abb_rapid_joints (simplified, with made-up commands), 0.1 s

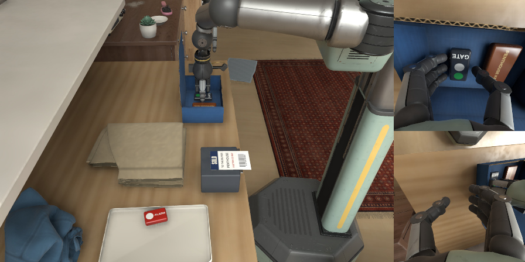R joints 112 59 -120 107 -66 19 43, 498 -288 146, -2 26 -97, -9 96 26, 36, tips 0 -28 145, 23 27 147, 0 26 147, -23 26 147. L joints 93 -10 -117 72 -65 11 90, 505 -102 28, 0 0 -100, -10 99 0, 48, tips 0 34 145, 23 -32 146, 0 -32 146, -23 -33 147. Torso joints 732. Base. Camera 387 973 721, 10 -76 -64, -99 -12 -1
T_ROB_R: MoveAbsJ [112.5,58.9,-120.0,107.2,-66.0,18.6,43.1], v10, fine, tool0;
T_ROB_R: g_MoveTo 36.4;
T_ROB_R: Set_thumb [0.0,-27.9,145.0];
T_ROB_R: Set_index [23.0,26.6,146.6];
T_ROB_R: Set_middle [0.0,26.1,146.5];
T_ROB_R: Set_ring [-23.0,26.2,146.8];
T_ROB_L: MoveAbsJ [93.1,-10.2,-116.5,72.2,-64.6,10.7,90.0], v10, fine, tool0;
T_ROB_L: g_MoveTo 48.4;
T_ROB_L: Set_thumb [0.0,33.9,144.9];
T_ROB_L: Set_index [23.0,-32.0,146.1];
T_ROB_L: Set_middle [0.0,-32.2,146.3];
T_ROB_L: Set_ring [-23.0,-32.6,146.6];
Set_torso [731.6];
Set_base [0.0,0.0,0.0];

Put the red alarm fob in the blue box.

T_ROB_R: MoveAbsJ [112.3,58.9,-120.1,107.3,-65.9,18.5,43.1], v10, fine, tool0;
T_ROB_R: g_MoveTo 36.7;
T_ROB_R: Set_thumb [0.0,-28.2,145.0];
T_ROB_R: Set_index [23.0,25.9,146.5];
T_ROB_R: Set_middle [0.0,26.3,146.5];
T_ROB_R: Set_ring [-23.0,26.3,146.7];
T_ROB_L: MoveAbsJ [97.4,-9.0,-113.9,75.3,-67.1,13.1,91.3], v300, fine, tool0;
T_ROB_L: g_MoveTo 49.6;
T_ROB_L: Set_thumb [0.0,34.9,144.9];
T_ROB_L: Set_index [23.0,-32.2,146.1];
T_ROB_L: Set_middle [0.0,-32.3,146.3];
T_ROB_L: Set_ring [-23.0,-32.4,146.6];
Set_torso [733.2];
